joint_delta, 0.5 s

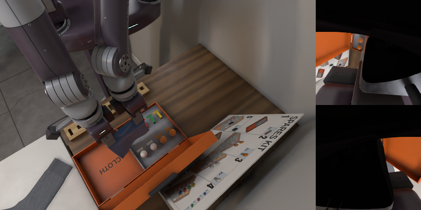R joints 0 24 24 102 10 18 -111, 485 -180 193, 22 5 -97, 96 19 23, 3. L joints -38 53 -15 102 -18 34 -25, 465 -79 197, 21 6 -98, -95 -20 -22, 3. Torso joints 828. Base. Camera 698 -140 710, -41 24 -88, 50 87 0

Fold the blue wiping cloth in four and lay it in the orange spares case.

R624533509448704450219501 L437630472282433581556501 B500500500
